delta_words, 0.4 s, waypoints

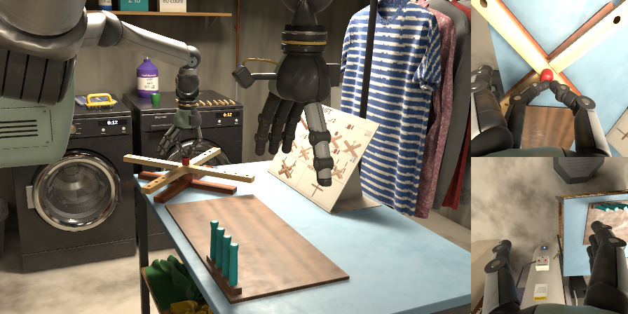R 91 201 668, 0 100 0, -37 0 93, 126, tips 0 -75 145, 23 74 147, 0 74 147, -23 74 147. L -150 461 1579, -1 100 0, 92 0 38, 0, tips 0 8 145, 23 -91 137, 0 -6 147, -23 -91 138. Base. Camera 580, 1 29 96, 100 -2 0

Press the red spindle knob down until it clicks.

R right 0 tipaway 0 L down 4t500498499i500501501m500504498r500500500 B500500500
